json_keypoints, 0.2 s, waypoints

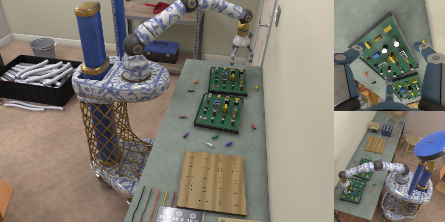R 582 297 135, 1 0 -100, 49 -87 0, 116, tips 0 -66 147, 57 33 147, -57 33 147. Base. Camera 517 -1305 940, -17 78 -61, 98 22 0
{"arm": {"points": [581.3, 296.4, 255.5, 548.9, 355.9, 135.4, 615.4, 237.6, 135.5], "thumb": [0.0, -66.2, 146.7], "index": [56.9, 32.8, 147.2], "middle": [-56.9, 32.8, 147.3]}, "base": [0.0, 0.0, 0.000]}

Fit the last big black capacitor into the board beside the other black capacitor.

{"arm": {"points": [569.6, 299.0, 266.2, 519.1, 362.7, 146.4, 619.6, 235.6, 146.0], "thumb": [0.0, -80.2, 146.7], "index": [70.9, 40.8, 146.2], "middle": [-70.9, 40.8, 146.3]}, "base": [0.0, 0.1, 0.000]}
